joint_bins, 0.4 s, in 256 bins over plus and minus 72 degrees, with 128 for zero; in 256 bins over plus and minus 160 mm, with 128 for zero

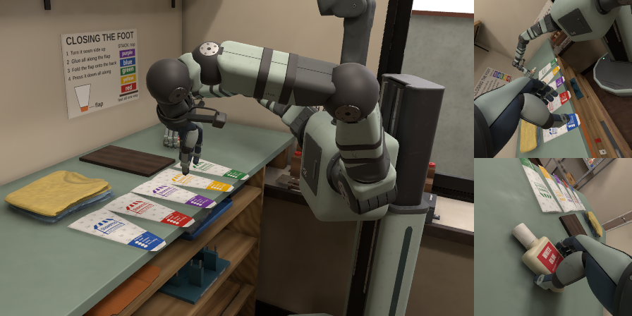R joints 127 55 0 46 -32 -86 -86, 473 -513 813, -1 0 -100, 26 97 0, 53, tips 13 7 105, 18 73 106, 3 73 105, -11 73 103. L joints 157 32 28 79 39 -90 -129, 443 235 1024, 3 -3 -100, 28 96 -2, 39, tips 13 -14 105, 18 -65 106, 3 -65 106, -11 -66 102. Torso joints 533. Base. Camera 462 1020 1331, -13 -93 -35, -99 12 4

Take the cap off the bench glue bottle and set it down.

149 123 126 138 150 121 127 122 127 129 128 128 128 128 128 128 128 128 128 128 128 128 128 128 128 128 128 125 128 128 128 128 128 128 128 128 128 128 128 128 128 128 128 128
